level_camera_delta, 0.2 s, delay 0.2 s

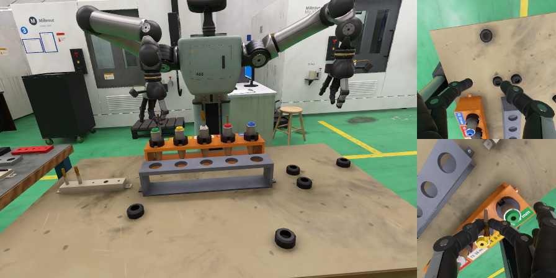R -202 233 819, 0 100 -1, -77 1 63, 3, tips 0 -12 144, 23 79 145, 0 9 146, -23 82 144. L 455 188 802, -1 100 0, -15 0 -99, 43, tips 0 31 145, 23 -102 129, 0 -30 147, -23 -103 129. Base. Camera 450, -2 36 93, 100 5 0

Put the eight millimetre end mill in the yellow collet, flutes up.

R559478547501499499497t500506498m500491496r500496501 L501500500500500500501t500501500i500500500m500500500r500500500 B500500500
